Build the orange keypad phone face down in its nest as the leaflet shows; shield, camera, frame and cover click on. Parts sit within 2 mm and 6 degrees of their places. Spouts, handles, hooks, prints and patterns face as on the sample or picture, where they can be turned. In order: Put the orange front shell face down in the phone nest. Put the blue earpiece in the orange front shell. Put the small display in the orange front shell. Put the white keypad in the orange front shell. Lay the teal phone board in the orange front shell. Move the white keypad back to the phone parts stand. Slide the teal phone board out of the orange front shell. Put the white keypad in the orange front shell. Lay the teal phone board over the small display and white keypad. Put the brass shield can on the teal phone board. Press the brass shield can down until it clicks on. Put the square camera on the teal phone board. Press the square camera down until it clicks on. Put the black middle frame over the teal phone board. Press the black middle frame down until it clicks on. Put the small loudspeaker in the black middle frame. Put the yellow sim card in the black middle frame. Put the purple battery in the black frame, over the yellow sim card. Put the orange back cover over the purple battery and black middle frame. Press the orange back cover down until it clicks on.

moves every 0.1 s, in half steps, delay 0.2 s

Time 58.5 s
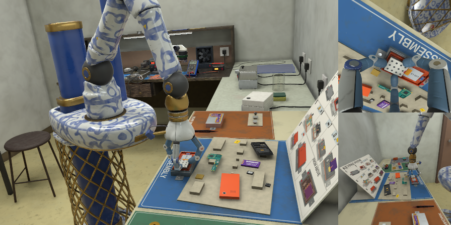C519 R501616452498600496530505595038t500473633i524513633m476513633e474481481

Rm509499496
hold
R499500502i490499496
hold
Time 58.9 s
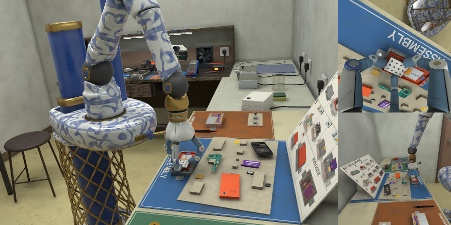C519 R501616452498600497532503595038t500473633i524514633m476513633e473481481

Rm510499496
Rt500497500i493501496m506501496
Rm506502496
Rt500497500i494501496
Rm506501497
Ri495500497m505500497
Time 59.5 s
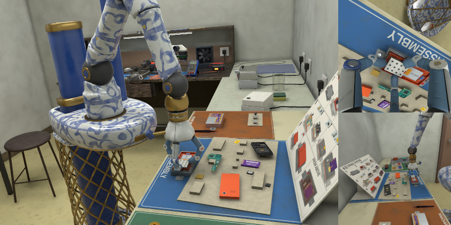C519 R501616452498600497532503595042t500471633i524515632m475515632e473481481

Ri495500498
hold
Ri496500499m505499499
Rm504499499
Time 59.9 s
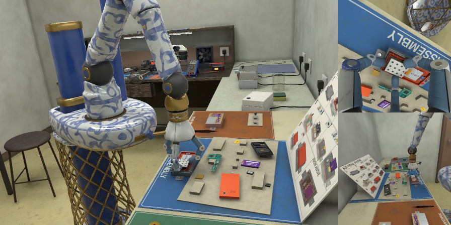C519 R501616452498600497532503595042t500470633i524515631m475516631e473481481

R500498500
R500490500500502500500i497500499
R500484500500506500500m503499499
R499488502498518499500e505492518
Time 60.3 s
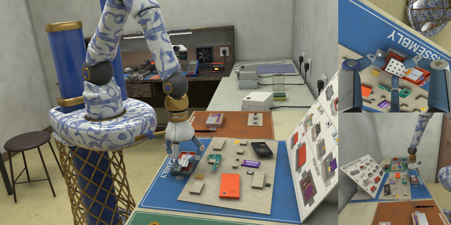C519 R501615452498600497532503595042t500470633i524515632m476516632e473480481

R501494503498536499500i498500500e513496524
R503498503496554498500m502499500
R503498503495566497500
R502500505495570497500i499499500
